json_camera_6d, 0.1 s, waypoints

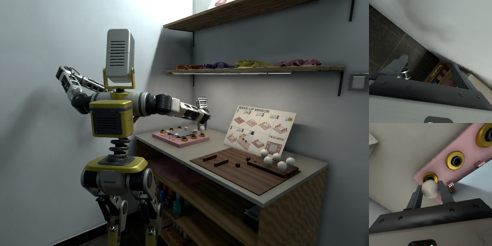R 132 43 1611, 1 97 22, -98 6 -20, 39. L -563 -16 1539, -29 88 37, 47 -20 86, 110. Base. Camera 493, -1 -97 -22
{"right": {"position": [0.132, 0.043, 1.611], "rotation": [0.208, 0.218, -0.954, -0.978, 0.057, -0.201], "gripper": 0.039}, "left": {"position": [-0.563, -0.016, 1.539], "rotation": [-0.833, -0.425, 0.354, 0.469, -0.204, 0.859], "gripper": 0.110}, "base": [0.000, 0.000, 0.000]}

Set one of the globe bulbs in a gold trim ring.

{"right": {"position": [0.133, 0.044, 1.613], "rotation": [0.192, 0.218, -0.957, -0.981, 0.053, -0.185], "gripper": 0.048}, "left": {"position": [-0.563, -0.016, 1.539], "rotation": [-0.835, -0.421, 0.354, 0.467, -0.201, 0.861], "gripper": 0.110}, "base": [0.000, 0.000, 0.000]}
